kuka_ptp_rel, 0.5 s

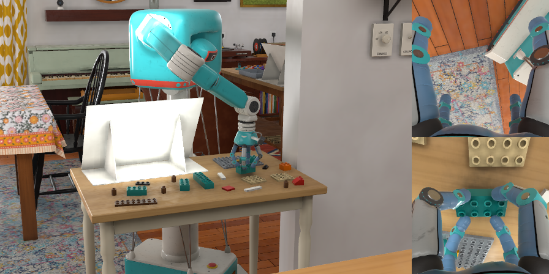R joints 58 54 -91 98 -111 59 52, 402 -281 776, 0 -1 -100, -98 -17 0, 38, tips 0 -24 122, 27 0 122, 0 27 123, -28 0 122. L joints -39 6 3 48 61 -14 98, -131 349 477, 7 -3 -100, 97 -22 8, 126, tips 0 73 123, 73 0 123, 0 -73 123, -73 0 123. Torso joints 512. Base. Camera 1049 -2120 1339, -39 89 -23, 92 40 0

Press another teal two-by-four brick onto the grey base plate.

R: PTP_REL {A1 1.25, A2 1.76, A3 0.75, A4 2.68, A5 0.97, A6 1.58, A7 0.44}
R: GRIP(23.5)
L: PTP_REL {A1 0.01, A2 0.02, A3 -0.03, A4 -0.03, A5 0.10, A6 0.02, A7 -0.07}
